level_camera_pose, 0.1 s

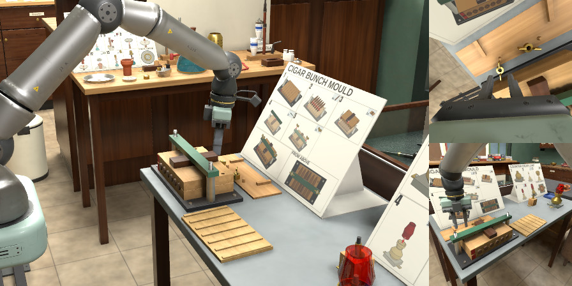R 7 548 1416, -12 99 -4, 2 -4 -100, 30. Camera 612, 0 35 94, 100 0 0
R502637604488599496502496400030

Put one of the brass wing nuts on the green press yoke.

R502637604489599496502496400030
